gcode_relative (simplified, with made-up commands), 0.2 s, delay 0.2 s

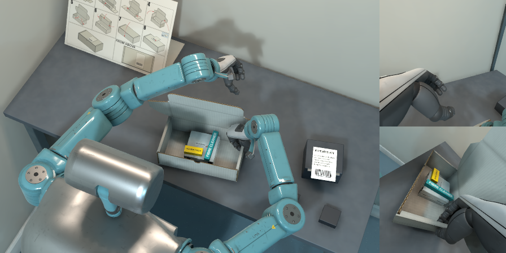R 590 -117 858, 5 -18 -98, 17 97 -17, 6, tips 10 33 123, 20 50 124, 4 59 125. L 650 -59 1104, 10 -46 -88, -96 -27 2, 40, tips 15 -19 124, 21 -74 125, 4 -74 125. Base. Camera -263 -436 2454, 45 27 -85, 50 -87 -1

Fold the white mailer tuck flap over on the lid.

T1 G91 G1 X0.0 Y0.0 Z0.0 A0.0 B0.0 C0.0 S0.0
T2 G91 G1 X-15.8 Y-4.3 Z-7.1 A0.5 B-1.2 C0.2 S50.3
T2 M100 (thumb) 0.9 2.2 0.0
T2 M100 (index) 0.0 -2.6 0.0
T2 M100 (middle) 0.0 -2.6 0.0
